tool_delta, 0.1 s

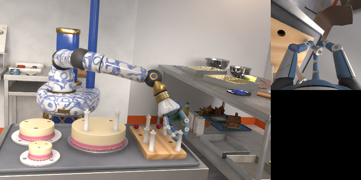R 213 392 1048, 48 78 -39, 19 -53 -82, 29, tips 0 -16 147, 13 8 147, -31 18 147. Base. Camera 480, 2 21 98, 100 -9 0

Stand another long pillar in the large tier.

R499500500500500500496t500503500i497498500m504497500 B500500500
